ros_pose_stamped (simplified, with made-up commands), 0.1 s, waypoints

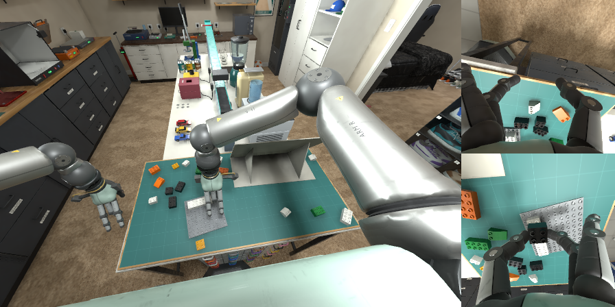R 431 13 105, -1 -1 -100, -100 2 1, 24, tips 0 -22 144, 23 84 143, 0 20 146, -23 84 143. L 463 410 63, 0 0 -100, 99 16 0, 60, tips 0 40 145, 23 -102 129, 0 -38 146, -23 -102 129. Base. Camera 132 -9 694, 64 -10 -76, -15 -99 0
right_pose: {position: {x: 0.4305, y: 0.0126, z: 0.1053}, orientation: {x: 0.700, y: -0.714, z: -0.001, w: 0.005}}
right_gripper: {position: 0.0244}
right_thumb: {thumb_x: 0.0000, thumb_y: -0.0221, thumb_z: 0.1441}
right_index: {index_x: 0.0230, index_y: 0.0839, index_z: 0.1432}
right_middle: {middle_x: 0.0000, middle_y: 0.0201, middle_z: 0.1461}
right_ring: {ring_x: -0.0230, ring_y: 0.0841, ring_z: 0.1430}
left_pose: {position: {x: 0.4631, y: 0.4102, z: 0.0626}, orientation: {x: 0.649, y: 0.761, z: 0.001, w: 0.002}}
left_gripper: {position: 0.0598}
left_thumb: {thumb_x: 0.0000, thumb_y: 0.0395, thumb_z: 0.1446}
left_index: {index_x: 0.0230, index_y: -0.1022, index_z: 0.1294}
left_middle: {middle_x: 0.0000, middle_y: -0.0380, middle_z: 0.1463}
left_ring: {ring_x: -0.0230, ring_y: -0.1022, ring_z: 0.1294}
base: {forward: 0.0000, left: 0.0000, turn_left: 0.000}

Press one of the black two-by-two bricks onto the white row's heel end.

right_pose: {position: {x: 0.4351, y: 0.0680, z: 0.0885}, orientation: {x: 0.704, y: -0.711, z: -0.001, w: 0.001}}
right_gripper: {position: 0.0102}
right_thumb: {thumb_x: 0.0000, thumb_y: 0.0073, thumb_z: 0.1299}
right_index: {index_x: 0.0230, index_y: 0.0888, index_z: 0.1397}
right_middle: {middle_x: 0.0000, middle_y: -0.0249, middle_z: 0.1182}
right_ring: {ring_x: -0.0230, ring_y: 0.0886, ring_z: 0.1399}
left_pose: {position: {x: 0.4631, y: 0.4098, z: 0.0627}, orientation: {x: 0.649, y: 0.761, z: 0.000, w: 0.002}}
left_gripper: {position: 0.0602}
left_thumb: {thumb_x: 0.0000, thumb_y: 0.0401, thumb_z: 0.1445}
left_index: {index_x: 0.0230, index_y: -0.1023, index_z: 0.1294}
left_middle: {middle_x: 0.0000, middle_y: -0.0377, middle_z: 0.1463}
left_ring: {ring_x: -0.0230, ring_y: -0.1023, ring_z: 0.1293}
base: {forward: 0.0006, left: -0.0002, turn_left: 0.000}
